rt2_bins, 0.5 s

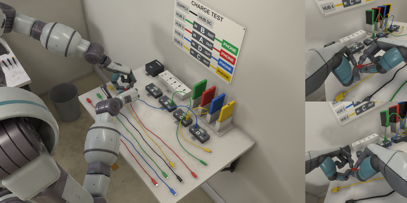R 587 219 850, 30 76 -58, 93 -38 0, 1, tips 25 43 153, 24 73 155, 9 54 83. L 601 248 841, -9 -33 -94, -96 27 0, 2, tips 24 -42 133, 27 -71 136, 9 -56 79. Base. Camera 73 -696 1882, 41 55 -73, 80 -60 0

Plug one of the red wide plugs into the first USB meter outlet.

0 128 128 128 128 128 128 255 128 128 128 128 128 128 128 128 128 128 128 128 128 128 128 243 128 135 130 127 122 131 128 128 128 128 128 128
